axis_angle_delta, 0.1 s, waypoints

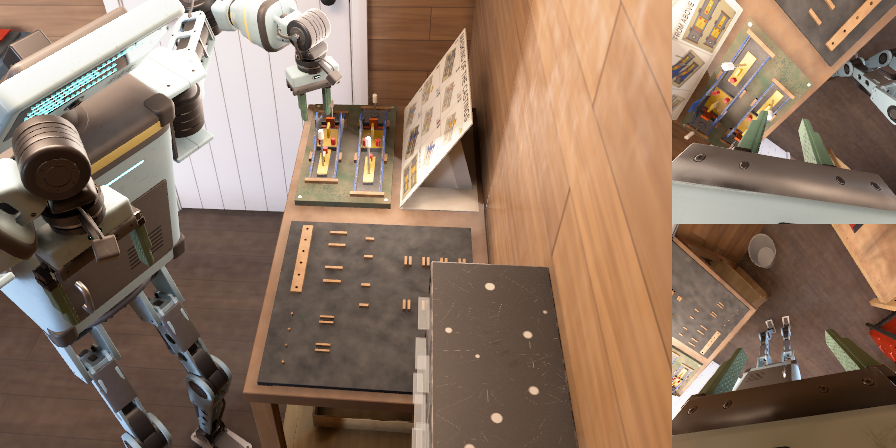R 396 -171 491, 0 0 -100, 0 -100 0, 110. L 132 545 238, 0 0 -100, -47 -88 0, 45. Base. Camera 984 -403 1124, -46 54 -70, 79 61 -5

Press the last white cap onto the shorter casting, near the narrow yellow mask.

right position: 0.0 0.0 -0.1
left position: 1.1 -1.6 -0.8; rotation: -0.63 -0.50 -0.59 0.2
base: 0.0 0.0 0.0
